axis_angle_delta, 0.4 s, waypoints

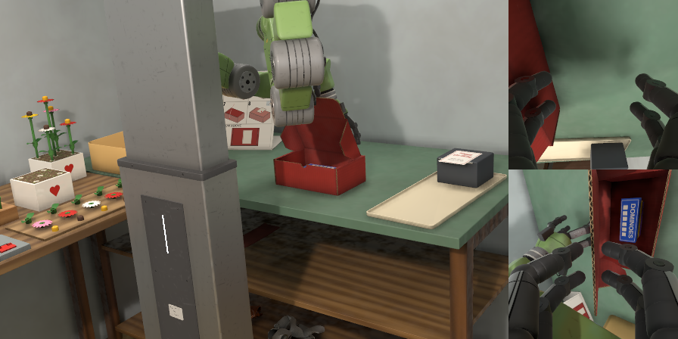R 433 14 267, 51 -2 -86, -86 4 -51, 19, tips 18 -18 146, 18 17 147, -18 17 146, -18 -18 146. L 599 14 77, 4 -28 -96, 100 -3 5, 90, tips 18 53 147, 18 -53 147, -18 -53 147, -18 53 147. Base. Camera -1084 -1077 629, 72 63 -29, 63 -77 -9

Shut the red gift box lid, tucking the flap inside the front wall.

right position: 0.0 0.0 0.0; rotation: -0.34 -0.77 0.54 0.1; gripper: 0.5; thumb: 0.0 0.8 0.0; index: 0.0 -0.8 0.0; middle: 0.0 -0.7 0.0; ring: 0.0 0.6 0.0
left position: -0.5 0.1 -0.2; rotation: -0.08 -0.86 0.50 0.1; gripper: 9.0; thumb: 0.0 0.0 0.0; index: 0.0 -0.1 0.0; middle: 0.0 0.0 0.0; ring: 0.0 0.0 0.0
base: 0.0 0.0 0.0
